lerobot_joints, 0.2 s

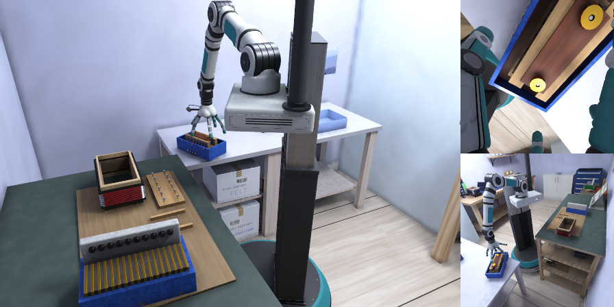R joints 59 62 91 0 27 85, 341 -466 801, 0 1 -100, -81 -59 0, 158, tips 0 -90 146, 111 -37 130, 52 72 147, -53 73 147, -112 -37 130. Torso joints 800. Base. Camera 36 1231 1510, 10 -89 -44, -99 -10 -1
{"j1.pos": 59.0, "j2.pos": 62.2, "j3.pos": 91.4, "j4.pos": 0.3, "j5.pos": 26.8, "j6.pos": 84.9, "grip.pos": 100, "thumb_x.pos": 0.0, "thumb_y.pos": -90.0, "thumb_z.pos": 146.4, "index_x.pos": 111.5, "index_y.pos": -36.6, "index_z.pos": 129.7, "middle_x.pos": 52.4, "middle_y.pos": 72.5, "middle_z.pos": 146.8, "ring_x.pos": -52.7, "ring_y.pos": 72.7, "ring_z.pos": 147.0, "little_x.pos": -112.3, "little_y.pos": -36.5, "little_z.pos": 129.7, "t1.pos": 800.3, "forward.pos": 0.0, "left.pos": 0.0, "turn_left.pos": 0.0}

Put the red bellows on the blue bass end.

{"j1.pos": 58.4, "j2.pos": 61.3, "j3.pos": 92.2, "j4.pos": 0.3, "j5.pos": 26.6, "j6.pos": 84.4, "grip.pos": 100, "thumb_x.pos": 0.0, "thumb_y.pos": -83.9, "thumb_z.pos": 146.4, "index_x.pos": 112.5, "index_y.pos": -36.8, "index_z.pos": 128.7, "middle_x.pos": 50.4, "middle_y.pos": 69.9, "middle_z.pos": 146.8, "ring_x.pos": -50.7, "ring_y.pos": 70.2, "ring_z.pos": 147.0, "little_x.pos": -112.6, "little_y.pos": -36.8, "little_z.pos": 129.5, "t1.pos": 800.4, "forward.pos": 0.0, "left.pos": 0.0, "turn_left.pos": 0.0}
